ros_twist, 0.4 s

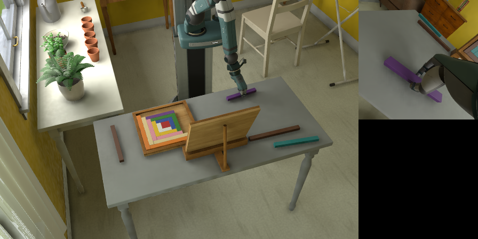R 462 210 786, -16 8 -98, 96 24 -14, 8, tips 15 31 124, 15 65 125, 7 43 68. Base. Camera 1994 -272 2216, -69 4 -72, 12 99 -5

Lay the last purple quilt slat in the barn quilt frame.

twist: {linear: {x: 0.039, y: -0.090, z: 0.121}, angular: {x: -0.28, y: 0.06, z: 0.27}}
gripper: {position: 0.000}
thumb: {thumb_x: 0.000, thumb_y: 0.000, thumb_z: 0.000}
index: {index_x: 0.000, index_y: 0.000, index_z: 0.000}
middle: {middle_x: 0.000, middle_y: 0.000, middle_z: -0.007}
cmd_vel: {linear: {x: 0.000, y: 0.000}, angular: {z: 0.000}}
